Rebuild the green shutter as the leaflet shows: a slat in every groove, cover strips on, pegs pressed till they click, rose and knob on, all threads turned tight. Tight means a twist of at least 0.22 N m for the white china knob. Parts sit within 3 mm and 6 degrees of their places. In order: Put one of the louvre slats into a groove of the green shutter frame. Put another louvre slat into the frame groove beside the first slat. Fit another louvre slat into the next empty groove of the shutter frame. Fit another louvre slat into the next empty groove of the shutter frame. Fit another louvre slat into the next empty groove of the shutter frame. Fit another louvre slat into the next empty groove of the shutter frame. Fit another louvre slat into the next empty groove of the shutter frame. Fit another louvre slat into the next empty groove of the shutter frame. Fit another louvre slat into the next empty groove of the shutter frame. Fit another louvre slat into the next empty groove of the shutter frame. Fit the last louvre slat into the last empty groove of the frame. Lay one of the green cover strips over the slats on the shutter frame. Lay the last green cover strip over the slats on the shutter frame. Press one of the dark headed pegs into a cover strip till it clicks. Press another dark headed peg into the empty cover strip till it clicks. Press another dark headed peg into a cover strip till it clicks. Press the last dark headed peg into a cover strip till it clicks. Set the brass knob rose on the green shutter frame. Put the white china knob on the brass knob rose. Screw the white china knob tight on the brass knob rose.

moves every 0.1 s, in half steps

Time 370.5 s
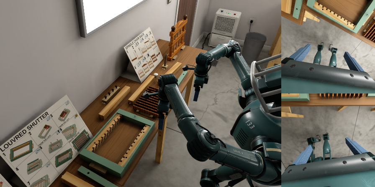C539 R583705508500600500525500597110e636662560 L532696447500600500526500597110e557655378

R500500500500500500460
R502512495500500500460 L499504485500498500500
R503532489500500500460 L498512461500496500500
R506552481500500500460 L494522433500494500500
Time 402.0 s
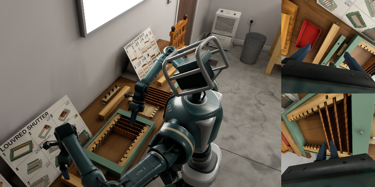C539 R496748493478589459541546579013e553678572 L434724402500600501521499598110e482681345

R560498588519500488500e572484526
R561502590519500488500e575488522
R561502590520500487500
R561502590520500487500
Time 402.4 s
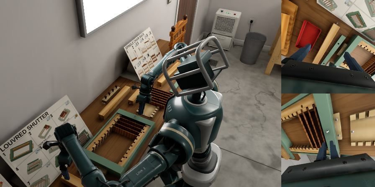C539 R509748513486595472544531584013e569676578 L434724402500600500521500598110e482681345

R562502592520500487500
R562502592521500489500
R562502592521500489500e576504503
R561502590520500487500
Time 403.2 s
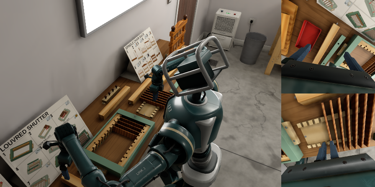C539 R532751548500600499547502588013e599681580 L434724402500600500521500598110e482681345

R506524511
hold
hold
hold
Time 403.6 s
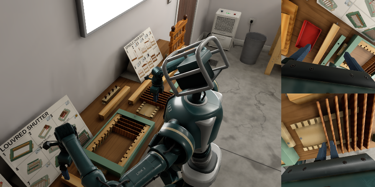C539 R533754550501600500547500589013e599682580 L434724402500600500521500598110e482681345

R498516501
R498530501
R500532500
R499528498501500502500
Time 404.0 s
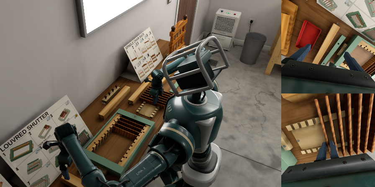C539 R533759550501600500547500589013e597683580 L434724402500600500521500598110e482681345

R499516498
hold
hold
R500500500500500500487
hold
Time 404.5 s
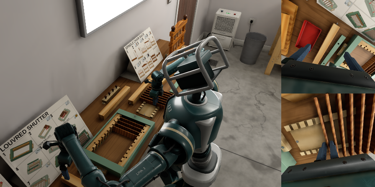C539 R532761549501600500547500589008e597683580 L434724402500600500521500598110e482681345

hold
hold
hold
hold
R500476500
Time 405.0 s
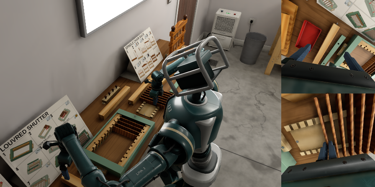C539 R533760550501600500547500589006e597683580 L434724402500600500521500598110e482681345

R500450500
R496428493498500501500
R489416483496500502500
R472432458491500505500
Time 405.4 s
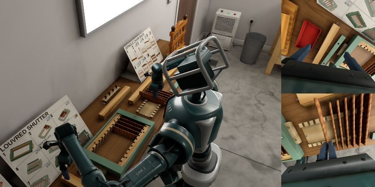C539 R531744547499600498547502588006e599681580 L434724402500600500521500598110e482681345

R455456431486500507500
R443480417482498509500
R440496412480498510500
R438504408480500510500e419484497
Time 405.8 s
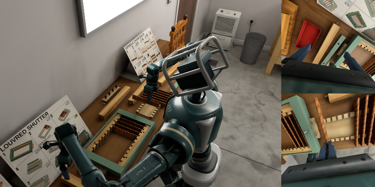C539 R519741528493599485545516588006e585676580 L434724402500600500521500598110e482681345

R439504410480502510500e422486493
R439502410481500512500e426496491
R439502410480500513500e425498485
R439502410480500513500
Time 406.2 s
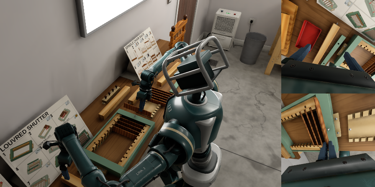C539 R506741509486595472544532584006e568674577 L434724402500600500521500598110e482681345

R439502410481500512500
R438504408481500512500
R439508413481500512500
R449524428486502512500e439516473
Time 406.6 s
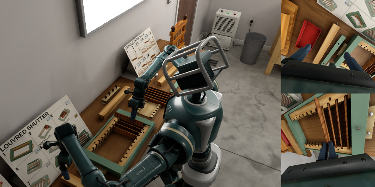C539 R495742491479590461541544580006e551677571 L434724402500600500521500598110e482681345

R460542442490504512500
R475548466
R487544484500502504500
R495526494
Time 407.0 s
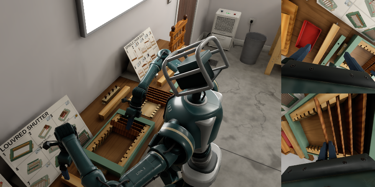C539 R490752482474587458540549577006e542682566 L434724402500600500521500598110e482681345

R499508498
hold
hold
R500508496
R500514491
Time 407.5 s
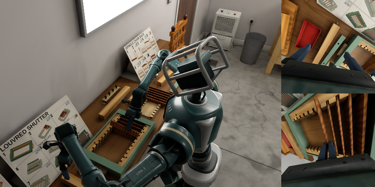C539 R489752482473587458540549577006e541682566 L434724402500600500521500598110e482681345

R499518489
R497518490499500498500
R494522489498498496500
R492526489497496495500
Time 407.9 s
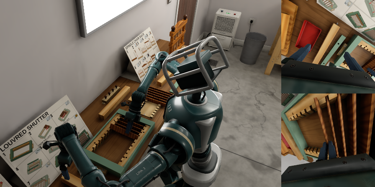C539 R489757480475587457540549577006e539685564 L434724402500600500521500598110e482681345

R491530487
R491528487
R496516493500500500500
R499504498
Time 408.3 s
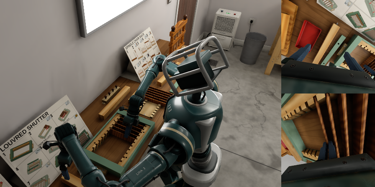C539 R487762477477587456540550577006e536689562 L434724402500600500521500598110e482681345

hold
hold
R500500500500500500510
R500500500500500500507
hold
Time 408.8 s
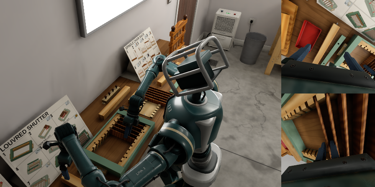C539 R487762477477587456540550577013e536689562 L434724402500600500521500598110e482681345

hold
R503488505
R506466512
R513446525e529460521
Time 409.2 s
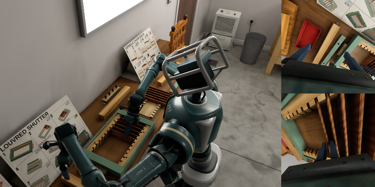C539 R488759478477587456540550577013e537687563 L434724402500600500521500598110e482681345

R523434540504500498500
R534446557507500496500
R548474574511500492500
R556494586515500490500
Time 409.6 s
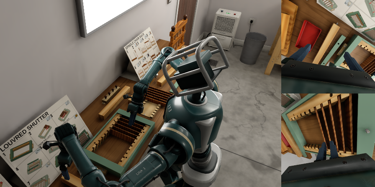C539 R495748491479590461542544579013e549679570 L434724402500600500521500598110e482681345

R558500589515500490500
R559502591518500491500e577488527
R559502591518500491500e579486522
R559502591517500489500
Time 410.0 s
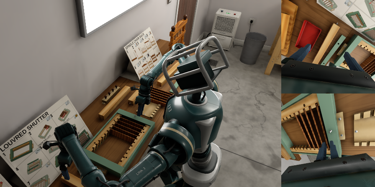C539 R506748508484594471544533584013e567676577 L434724402500600500521500598110e482681345

R561502590517500489500
R560502593519500488500
R560502593520498490500
R560502593518500491500e579508500
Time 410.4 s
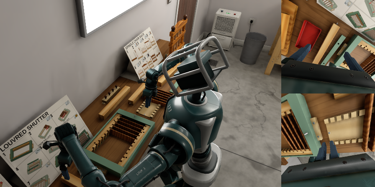C539 R520748530492598484545518587013e585678580 L434724402500600501521499598110e482681345

R560500593517500489500
R556502590517500489500
R553510585518500491500
R541520566514500493500
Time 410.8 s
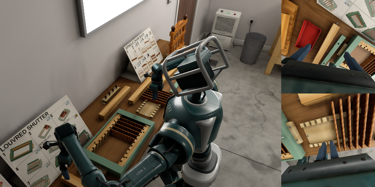C539 R531748547498600494546506588013e602682579 L434724402500600500521500598110e482681345

R525530539509500495500
R510528520
R504514507
hold
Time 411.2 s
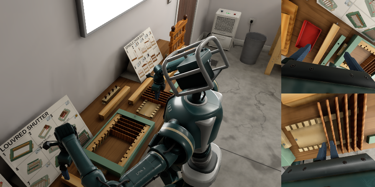C539 R535753555500600500546500589013e605684579 L434724402500600500521500598110e482681345

hold
hold
R499516498
R499530498
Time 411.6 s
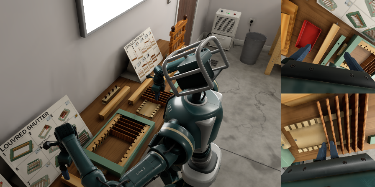C539 R535756555500600500546500589013e605685579 L434724402500600500521500598110e482681345

R500534500
R500530500
R501518502
hold
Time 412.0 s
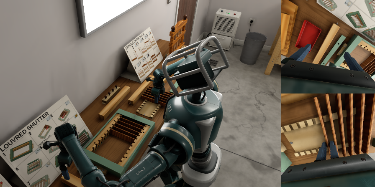C539 R535761555500600500546500589013e603686579 L434724402500600500521500598110e482681345

hold
R502500499500500500487
hold
R500500500
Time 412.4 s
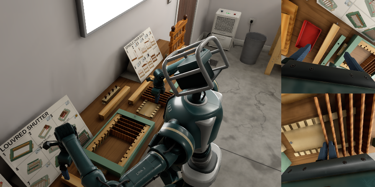C539 R536761555500600500546500589006e603686579 L434724402500600500521500598110e482681345

hold
hold
hold
R500476500
R499448498
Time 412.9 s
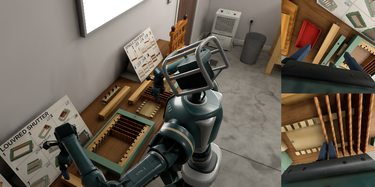C539 R535757555500600500546500589006e604685579 L434724402500600500521500598110e482681345

R495424491
R488418481496500500500
R471434457492500502500
R454458429488500506500e446468508
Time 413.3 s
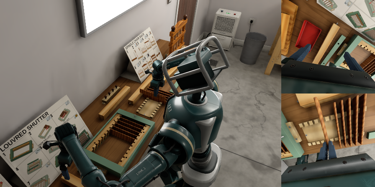C539 R531742548499600496546504589006e602682579 L434724402500600500521500598110e482681345

R444482414484500508500e431464507
R442496411484500508500e424476506
R441502409483500511500e421482500
R440504407483500511500
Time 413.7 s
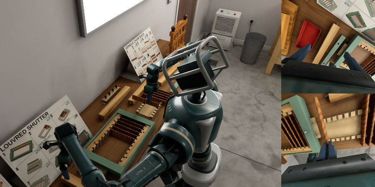C539 R520741531493599486546515588006e586676580 L434724402500600500521500598110e482681345

R438502408482500509500
R438502408482500509500
R441502409483500511500e416496481
R440502407483500511500e415496476
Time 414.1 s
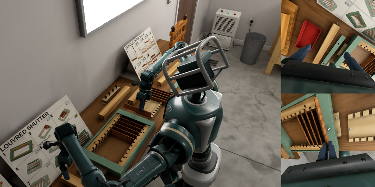C539 R506741508486595473544530585006e567674577 L434724402500600500521500598110e482681345

R438502408482500509500e419502475
R439502410482500509500e422508471
R439502410483500511500e424512467
R443506412483502511500e429514463
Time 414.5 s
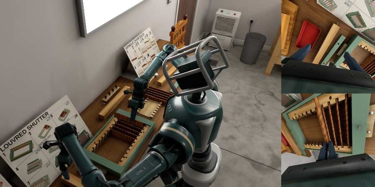C539 R494741488480590462541543580006e549675570 L434724402500600500521500598110e482681345

R449524425488502511500
R460542440492502511500
R473548462497504508500
R486544482
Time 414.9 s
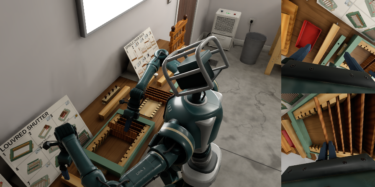C539 R487750476475587458541549577006e537680562 L434724402500600500521500598110e482681345

R495526494500502504500
hold
hold
hold
R498508496
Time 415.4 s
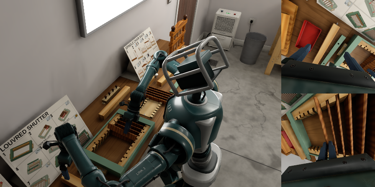C539 R486752476473587458540550577006e536682561 L434724402500600500521500598110e482681345

R498514492
R497518490
R497518490499498498500
R494522489498498496500
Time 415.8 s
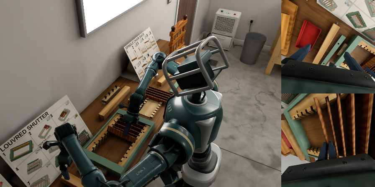C539 R486755474474587458540550577006e534684560 L434724402500600500521500598110e482681345

R492526489497498495500
R491528487498498496500
R491528487
R494516492
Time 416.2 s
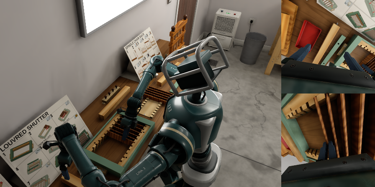C539 R484761471477587456540549577006e531688557 L434724402500600500521500598110e482681345

hold
R500500500
hold
R500500500500500500510
R500500500500500500507
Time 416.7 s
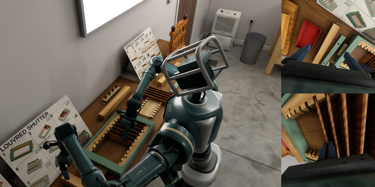C539 R484762471477587456540549577006e530689557 L434724402500600500521500598110e482681345

hold
hold
R501496502
R505476509
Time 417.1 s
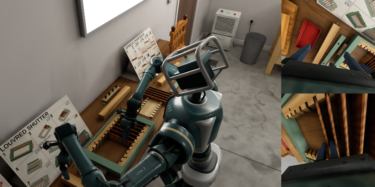C539 R484761471477587456540549577013e531689557 L434724402500600500521500598110e482681345

R510454520
R520440535502498499500e535456529
R529436548504498498500e548452536
R541458566508500494500e561462543
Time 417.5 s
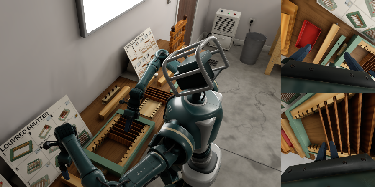C539 R489748480477588458540548578013e538680563 L434724402500600501521499598110e482682345

R552486583511500492500
R559500591514500493500
R557502592516500492500
R557502592515500490500
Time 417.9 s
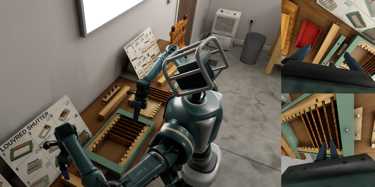C539 R501748500483593468543537583013e554677573 L434724402500600500521500598110e482681345

R559502591515500490500e579488526
R559502591516500492500
R560502593516500492500
R558502594515500490500
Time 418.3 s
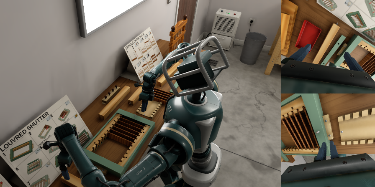C539 R514748520488597478545525586013e573676579 L434724402500600500521500598110e482681345

R557502592515500490500
R561502595515500490500
R559500596516500492500e585514498
R558500594518500491500e580510494
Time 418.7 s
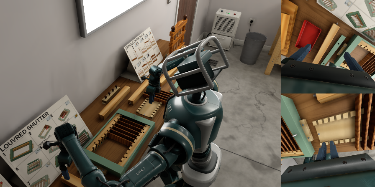C539 R526748540494599488546513588013e593679580 L434724402500600500521500598110e482681345

R558502594518500491500
R554506587516500492500
R551512580513500491500
R534524557510500493500
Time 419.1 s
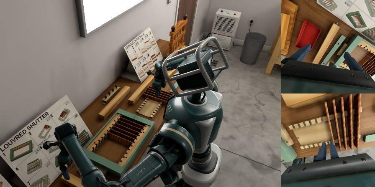C539 R537750558500600498546502589013e608685578 L434724402500600500521500598110e482682345

R516532530
R506524512
hold
hold
hold
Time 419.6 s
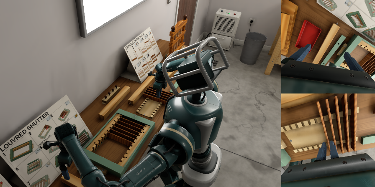C539 R538753560501600500546500589013e610686577 L434724402500600500521500598110e482682345

R500516500
R500530500
R500534500
R498528501
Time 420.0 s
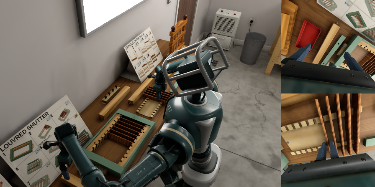C539 R538759560501600500546500589013e609687578 L434724402500600500521500598110e482682345

R500518500
R500506500
hold
R500500500501500502487
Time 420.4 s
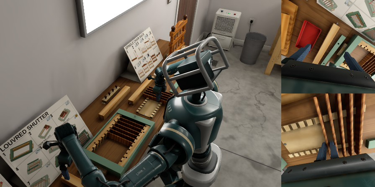C539 R538761560501600500546500589013e608687578 L434724402500600500521500598110e482682345

R500500500
hold
hold
hold
hold
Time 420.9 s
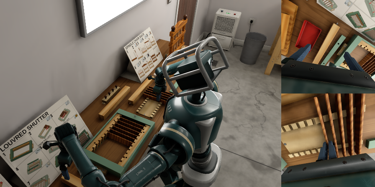C539 R538761560500600500546500589006e608687578 L434724402500600500521500598110e482682345

R500474500
R499446498
R496426493
R488416481497500499500
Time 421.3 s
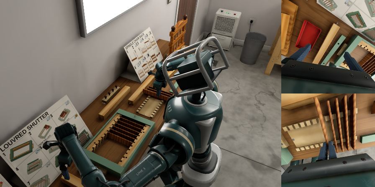C539 R538748559500600500546500589006e610686577 L434724402500600500521500598110e482682345

R471434454492500502500
R453458427488500506500
R444482414486500507500
R441498409486500507500
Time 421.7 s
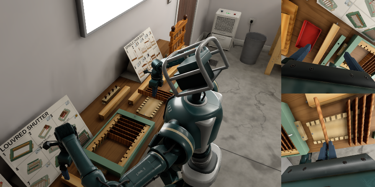C539 R528740543496600492546509588006e600681579 L434724402500600500521500598110e482682345

R442504406486500507500e419476509
R442502406485500510500e417472501
R440502407485500510500
R440502407484500508500
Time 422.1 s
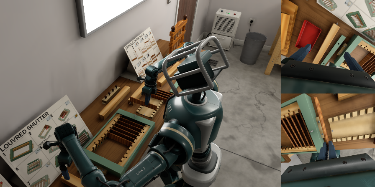C539 R516741523491598481545521587006e581675580 L434724402500600500521500598110e482681345

R440502407484500508500
R440502407485500510500
R438502408485500510500e413496476
R439502410484500508500e414496468
